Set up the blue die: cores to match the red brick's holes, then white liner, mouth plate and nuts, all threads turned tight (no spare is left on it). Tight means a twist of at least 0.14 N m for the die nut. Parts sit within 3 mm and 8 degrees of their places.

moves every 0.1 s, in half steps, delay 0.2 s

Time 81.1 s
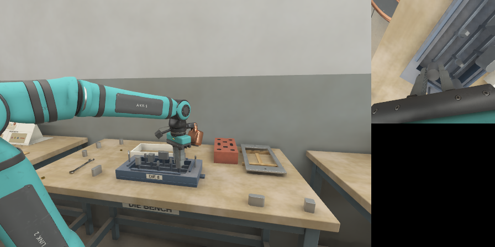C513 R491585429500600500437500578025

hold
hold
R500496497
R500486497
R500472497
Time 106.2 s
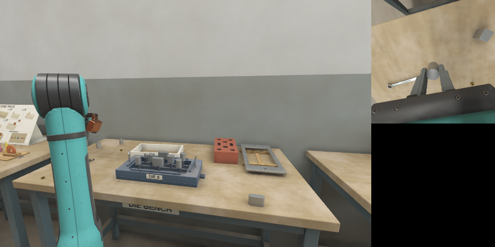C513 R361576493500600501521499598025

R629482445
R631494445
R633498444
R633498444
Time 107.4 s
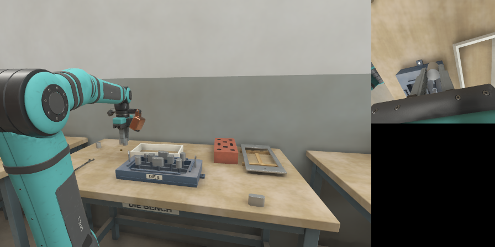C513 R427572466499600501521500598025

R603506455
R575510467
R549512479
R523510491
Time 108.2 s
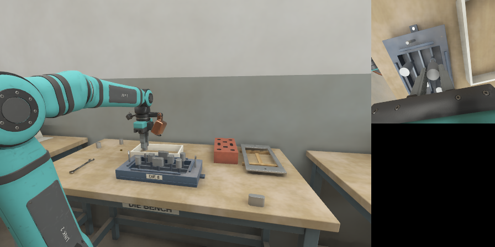C513 R449575457500600500521500598025

hold
hold
R498498498
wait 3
R500508498
R502518498
R502526498
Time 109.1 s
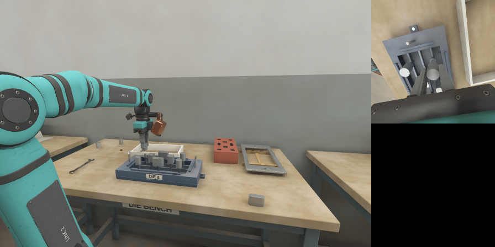C513 R449575457500600500521500598025

R500526498500494500500
R500518498500472500500
R500508498500446500500
R500502498500424500500
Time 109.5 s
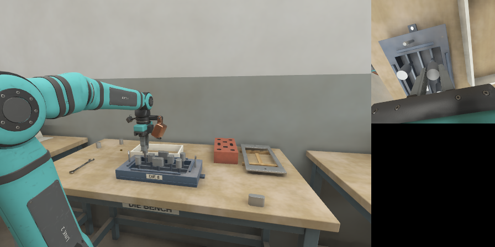C513 R449580457500600500519500598025

R500500498500412500500
R500500498502404500500
R500500498502400500500
R499500497500400500500
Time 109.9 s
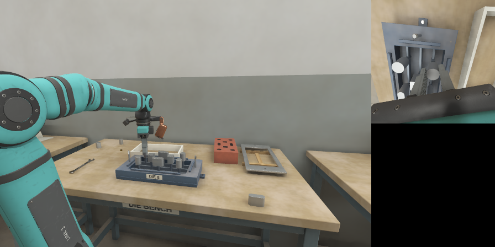C513 R449581457500600500475500597026

R499502497500400500500
R500502497500400500500
R500504497500406500500
R499508498500428500500
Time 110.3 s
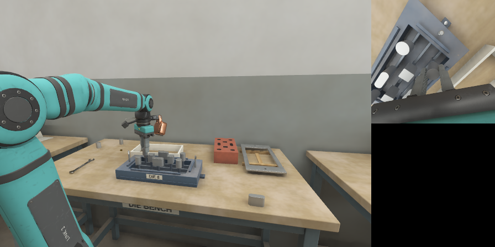C513 R449581457500600500419500559025

R501516497500456500500
R500522500500488500500
R499524498500510500500
R499516498
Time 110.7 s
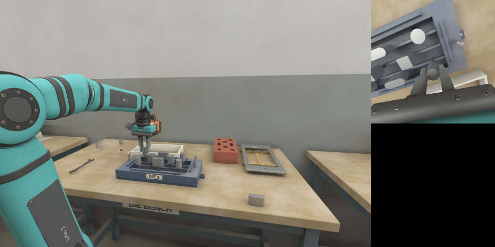C513 R449583457500600500405500530025

hold
R501502497500504500500
hold
hold
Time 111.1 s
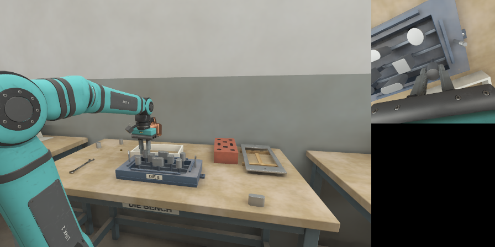C513 R449585457500600500406500535025

R499502498500500500510
hold
hold
hold
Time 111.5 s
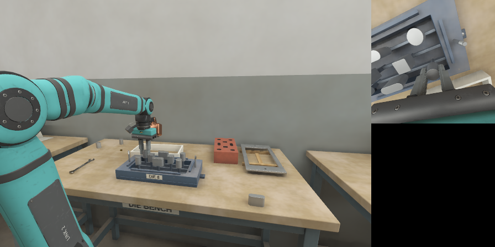C513 R449585457500600500407500536035

R501496497
R501488497
R499474498
R499450498
R499428498500502500500
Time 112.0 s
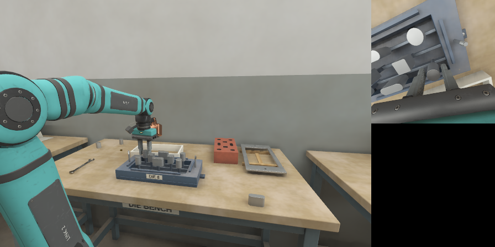C513 R449584457500600500407500536035

R499406503500506500500
R494396511500516500497
R485400534500544500500
R477414553500572500500
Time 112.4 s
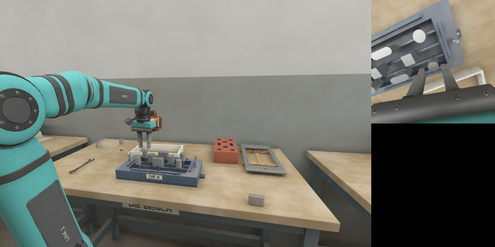C513 R448569458500600500408500539033

R471440571500596500500
R468464577500606500497
R466486581500610500500
R466496580500608500500
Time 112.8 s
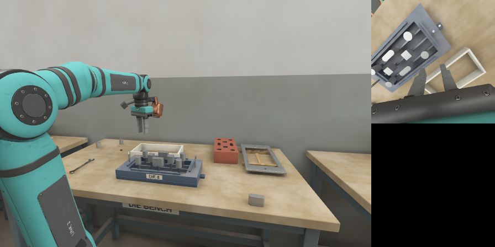C513 R445557467500600500433500574029

R469504576499600502500
R473506565499588502500
R480510547500564500500
R487510528500540500500
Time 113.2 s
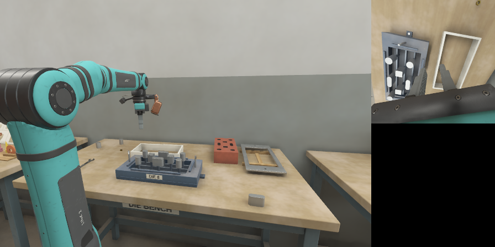C513 R439557483500600500497500600029

R495506512502520500500
hold
R500500498
hold
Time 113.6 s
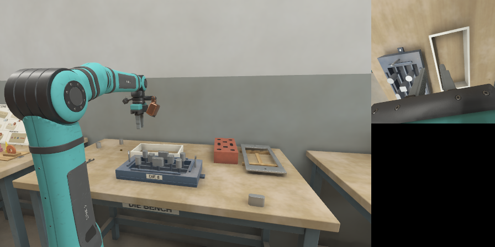C513 R437559487500600500516500599029

hold
R506510497
R515524495
R531550493
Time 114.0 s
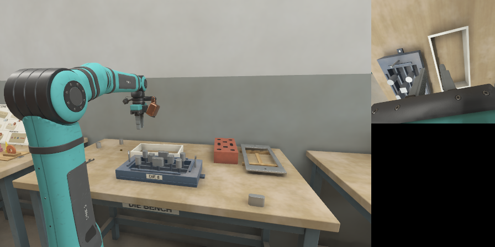C513 R437559487500600500516500599029

R547572490
R557590489
R561598488
R559596489500500500500
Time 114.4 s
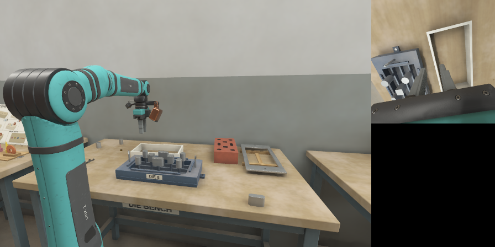C513 R444571486500600500516500599029

R551592490
R535584492
R519576495
R506560497
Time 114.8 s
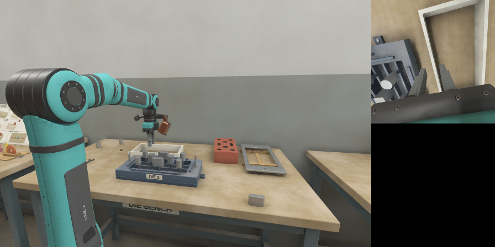C513 R453586484499600500516500599029

R500544498
R500524498
hold
R500500498
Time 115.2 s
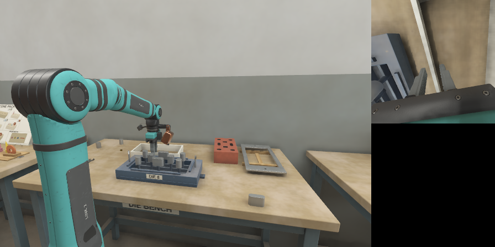C513 R454597484500600500516500599029

R500498498500500500471
hold
R500498498
hold
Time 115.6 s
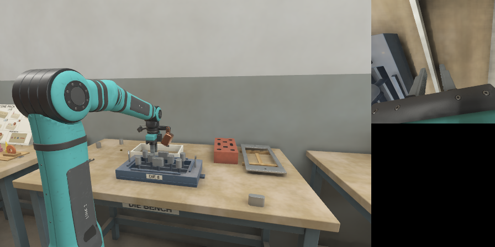C513 R454598484500600500516500599014

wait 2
R500486498
R500470498
R499442496
R501416494
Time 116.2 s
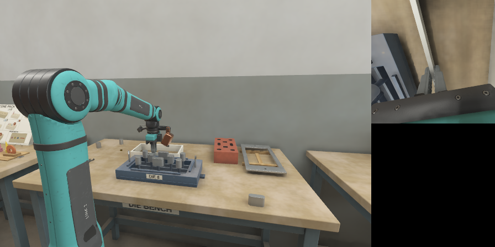C513 R454596484500600499516501599007

R503396479
R506388463
R512400435
R519420414500502500500
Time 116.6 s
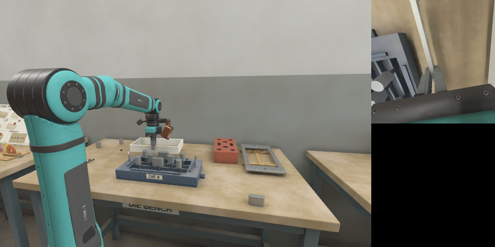C513 R455583482500600500516501599007

R522446395500504500500
R524468385
R524486378502504498500
R525494376
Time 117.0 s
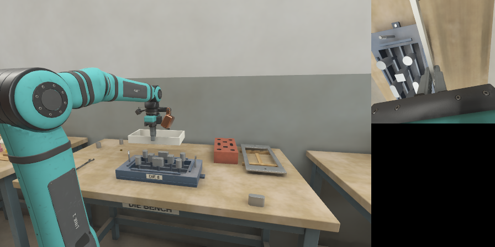C513 R458570467499600500517501599007

R524498376500504498500
R524498378
R523500384500502500500
R520502396502502500500
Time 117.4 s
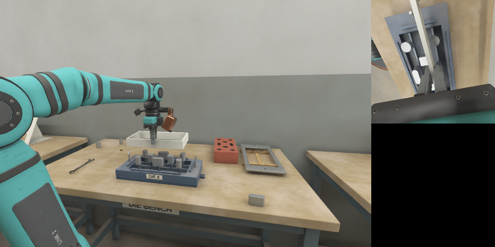C513 R463569443500600500519500598007

R515504422
R510506449500502498500
R505504473
hold
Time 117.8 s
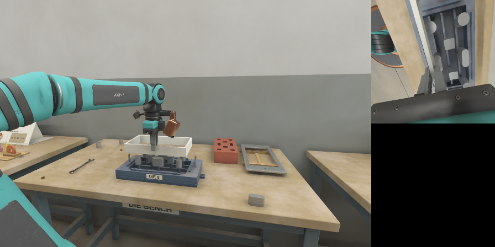C513 R466569429499600500520500598007

R501498496
hold
hold
R500498500502500500500
hold
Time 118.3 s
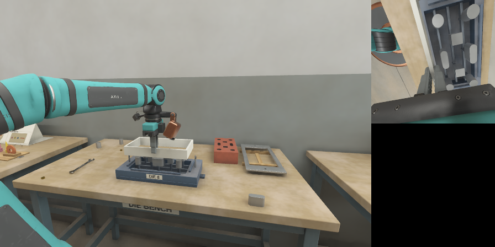C513 R466570427500600499521501598007

R500506498
R500516498
R500530498
R500540498
R498550498
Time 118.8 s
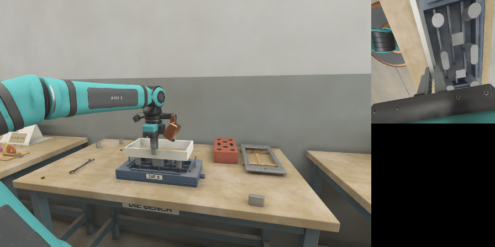C513 R466573426500600500521500598007

R498552498
R500546498
R500536498
R500526498
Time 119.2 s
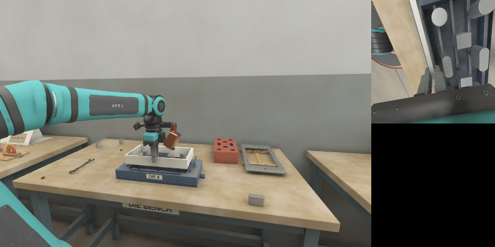C513 R466582426500600499521501598007

R500518498
R500510498
hold
hold
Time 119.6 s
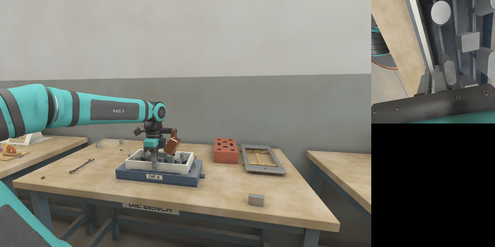C513 R466586426500600500521500598008

R500502500500500500510
R500502500500500500507
hold
R500500498
R500498498
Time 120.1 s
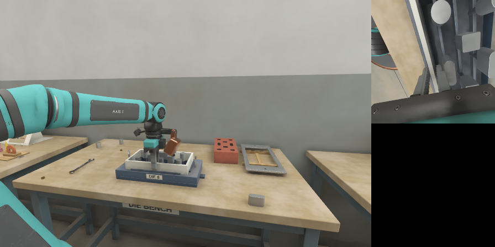C513 R466587427500600500521500598015

R500488498
R500470498
R500440498
R506414499500498500500
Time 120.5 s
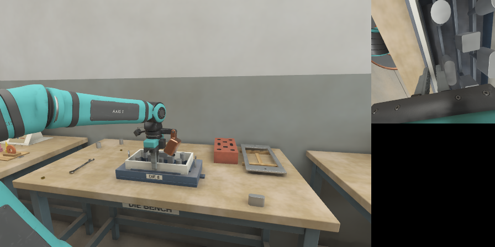C513 R466586427500600500521500598014

R526392505500492500500
R553388509500484500503
R587408519500474500500
R616440525500464500500
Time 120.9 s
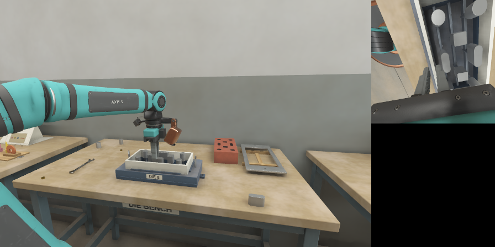C513 R468571427500600500518500598014

R637472529500458500500
R644490530500456500504
R646496528500456498500
R646500528500456498500
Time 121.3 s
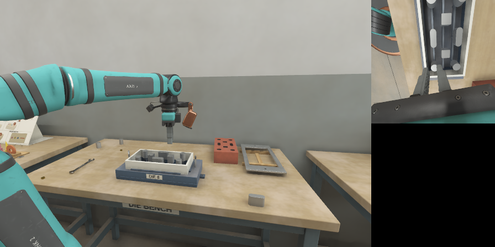C513 R492560432499600501493499600021

R646500528500456498500
R647500530500456498504
R645500530499454498500
R646500530499454497500
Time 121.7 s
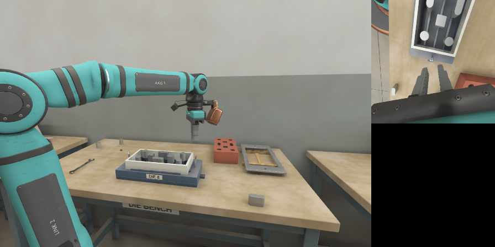C513 R514560437499600501470499595025

R644500530501454498500
R644500530501456498504
R644500530501456498500
R644500529500456497500
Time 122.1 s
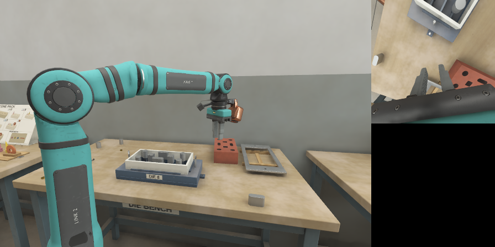C513 R543560443499600500442499581029

R642500528500456500500
R641498528500456500504
R642498529501456499500
R642498530500456497500
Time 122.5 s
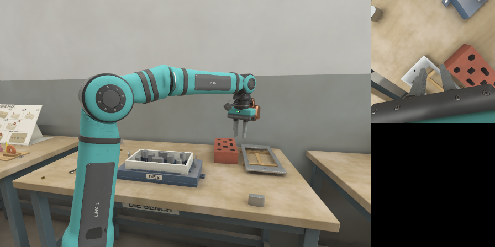C513 R569560449499600500422499563033

R641498531500456497500
R640500530499456498504
R628504527500460500500
R610506523500466500500
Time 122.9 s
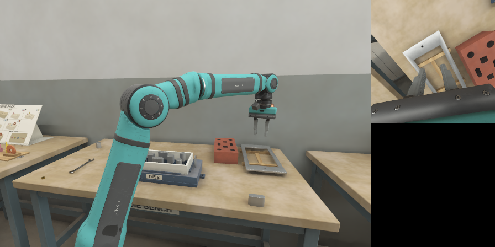C513 R591560454500600500409500542037

R578510517502476499500
R549510510501484498500
R522506505
hold
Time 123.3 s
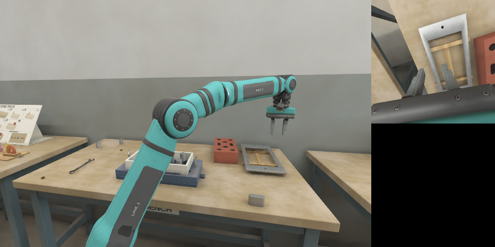C513 R610562458499600500403499524037

hold
R496496499500500500500
hold
R498498500
R499508506
R501522514
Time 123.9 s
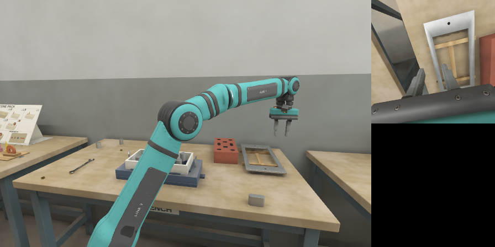C513 R612563458500600500402500522037

R502546528
R505568542
R508588554
R511596559
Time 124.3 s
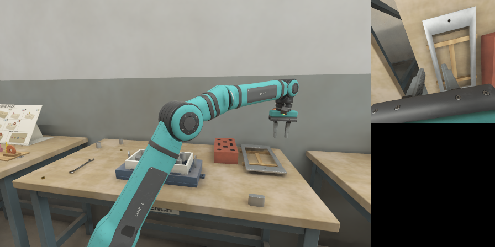C513 R613570463500600500402500522037

R508594556
R507590550
R505584534
R502574518
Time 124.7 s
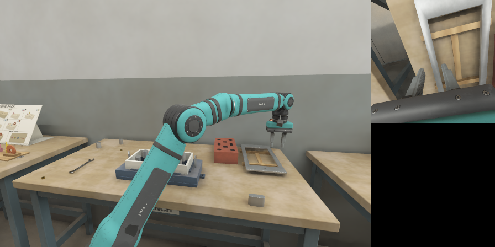C513 R615588473500600500402500522037

R499558506
R496542501
R498522500
hold
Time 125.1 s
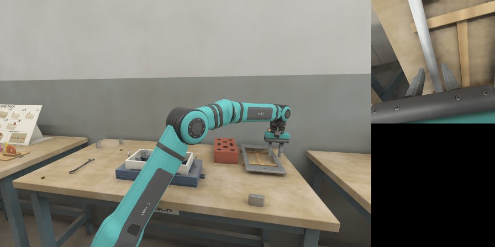C513 R615599475500600500402500522037

hold
R498496498500500500462
hold
hold
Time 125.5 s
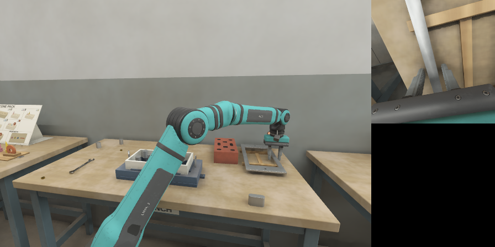C513 R615601476500600500402500522037

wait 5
R496496499
hold
hold
R496492499500500498500
R496486499499500494500
R496476501497500486500
R496464501495500479500
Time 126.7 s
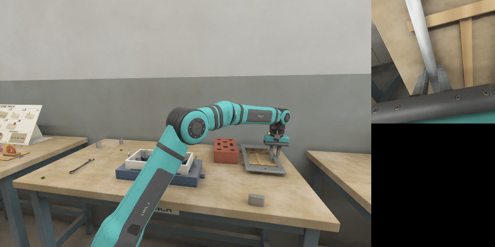C513 R615601475500600500402500522020

R494450501493500471500
R492440500492500465500
R488434501491500459500
R484428501490500455500
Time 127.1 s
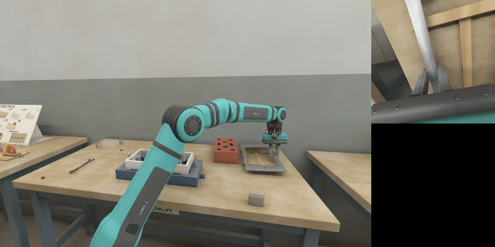C513 R615597476512599497403513521020

R480428502490500455500
R476428503490500453500
R470430504492500453500
R466430505492500453500
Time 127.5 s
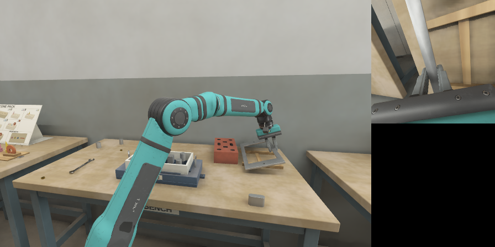C513 R613585476541591491411542520020

R462434506492498455500
R459436507490498455500
R455440508490500455500
R451444509490500453500
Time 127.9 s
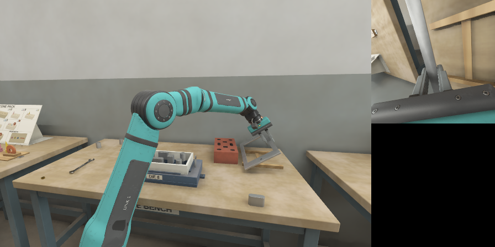C513 R608575477564576486426565516020

R449448509490500453500
R447452510490498455500
R443456511490498455500
R441460511490498457500
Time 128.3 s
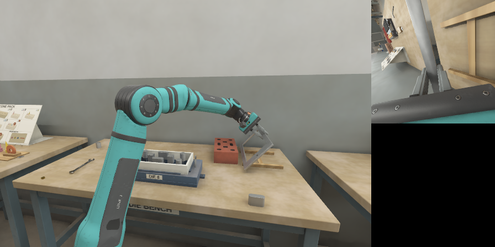C513 R600567479582554481447584512020

R441458511491500461500
R447454510493500469500
R462432506496500480500
R478406501
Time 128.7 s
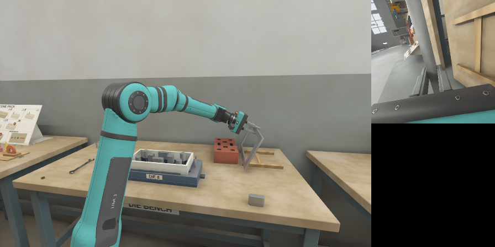C513 R590561481593531479469595507020

R485384496502498498500
R481380494502494500500
R467386487502488498500
R447398479502484498500
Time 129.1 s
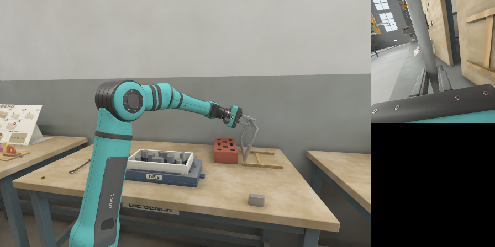C513 R587545481594528480472596505020

R429418469502478498500
R414436462502472500500
R406456459500470500500
R399468459500468500500
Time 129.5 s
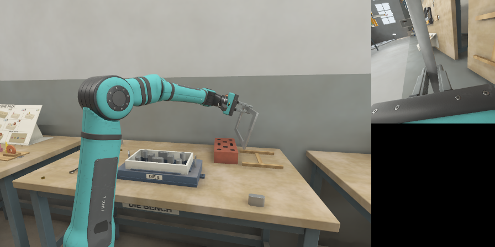C513 R577531477596527493473596502020

R397476458500468500500
R397476457500468500500
R398476457500468500500
R398476457500468500500
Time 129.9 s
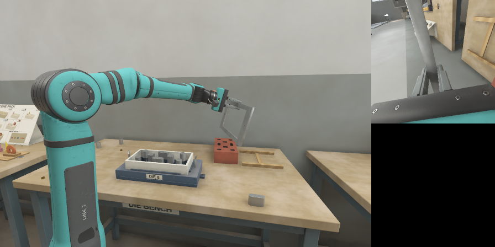C513 R559527470595527514473596496020

R397476457502468500500
R396476457502468501500
R394474457500468500500
R394476457500466500500
